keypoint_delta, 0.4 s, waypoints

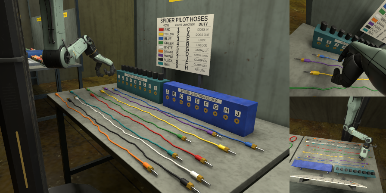R -255 292 1407, -4 99 13, 96 0 29, 14, tips 22 33 129, 23 80 130, 8 52 90, -13 48 80. Base. Camera 415, 0 29 96, 100 0 0

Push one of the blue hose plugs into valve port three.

R504490515498499507508498505t500498500i499501500m500500500r500500500 B500500500
